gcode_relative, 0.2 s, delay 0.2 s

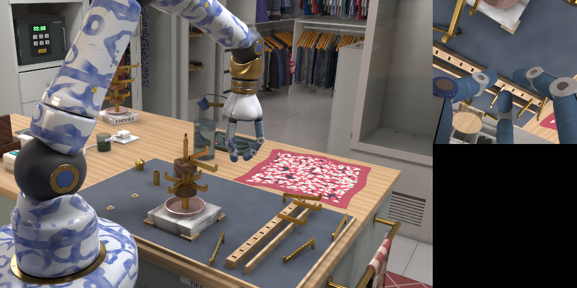R 501 -99 188, -4 0 -100, 100 0 -4, 20, tips 0 -18 146, 16 9 147, -15 9 146. Base. Camera -376 -604 572, 79 51 -34, 55 -83 3

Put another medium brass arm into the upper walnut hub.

G91 G1 X11.4 Y-38.5 Z-36.1 A0.1 B-0.7 C-0.5 S20.0
